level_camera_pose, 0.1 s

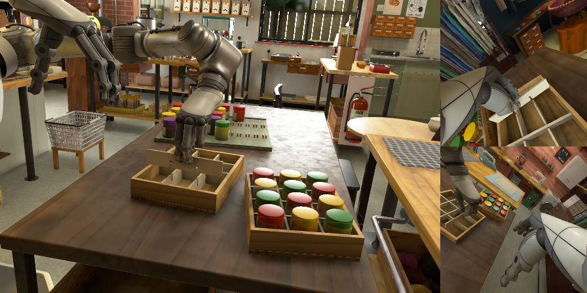R -212 111 563, 0 100 0, 98 0 -20, 104, tips 9 -10 133, 25 112 135, 6 113 135, -11 113 131. L -53 275 745, -6 100 -4, 29 6 96, 0, tips 17 -43 134, 26 -58 135, 6 -57 135, -11 -46 60. Base. Camera 365, 2 32 95, 100 -6 0
R447528391500600500598500480104t500500500i500500500m500500500r500500500 L487569436494600496529506596000t500500500i500500500m500500500r500500500 B500500500

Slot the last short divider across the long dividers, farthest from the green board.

L487569436493600496530506595000t500480491i498511495m500510495r500501501
